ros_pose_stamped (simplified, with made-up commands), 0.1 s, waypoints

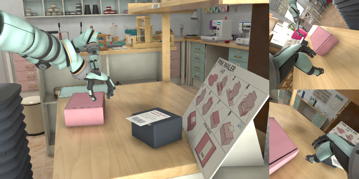R 491 -155 899, 6 26 -96, 97 21 12, 36, tips 13 16 105, 17 66 106, 3 62 105. L 489 194 903, 14 -8 -99, 0 100 -8, 50, tips 12 -8 104, 18 -70 106, 3 -70 106. Base. Camera 458 -1001 1142, 17 95 -26, 98 -18 -3
right_pose: {position: {x: 0.4907, y: -0.1552, z: 0.8991}, orientation: {x: -0.618, y: -0.774, z: -0.123, w: 0.059}}
right_gripper: {position: 0.0356}
right_thumb: {thumb_x: 0.0128, thumb_y: 0.0157, thumb_z: 0.1048}
right_index: {index_x: 0.0174, index_y: 0.0661, index_z: 0.1055}
right_middle: {middle_x: 0.0035, middle_y: 0.0617, middle_z: 0.1053}
left_pose: {position: {x: 0.4888, y: 0.1942, z: 0.9028}, orientation: {x: -0.005, y: 0.997, z: -0.040, w: 0.069}}
left_gripper: {position: 0.0500}
left_thumb: {thumb_x: 0.0124, thumb_y: -0.0077, thumb_z: 0.1044}
left_index: {index_x: 0.0179, index_y: -0.0701, index_z: 0.1057}
left_middle: {middle_x: 0.0034, middle_y: -0.0705, middle_z: 0.1055}
base: {forward: 0.0000, left: 0.0000, turn_left: 0.000}

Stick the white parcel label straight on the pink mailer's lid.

right_pose: {position: {x: 0.4941, y: -0.2473, z: 0.9091}, orientation: {x: -0.584, y: -0.800, z: -0.138, w: -0.019}}
right_gripper: {position: 0.0234}
right_thumb: {thumb_x: 0.0127, thumb_y: 0.0211, thumb_z: 0.1038}
right_index: {index_x: 0.0174, index_y: 0.0586, index_z: 0.1050}
right_middle: {middle_x: 0.0035, middle_y: 0.0583, middle_z: 0.1048}
left_gripper: {position: 0.0497}
left_thumb: {thumb_x: 0.0124, thumb_y: -0.0075, thumb_z: 0.1044}
left_index: {index_x: 0.0179, index_y: -0.0703, index_z: 0.1057}
left_middle: {middle_x: 0.0034, middle_y: -0.0706, middle_z: 0.1055}
base: {forward: -0.0006, left: -0.0004, turn_left: 0.000}
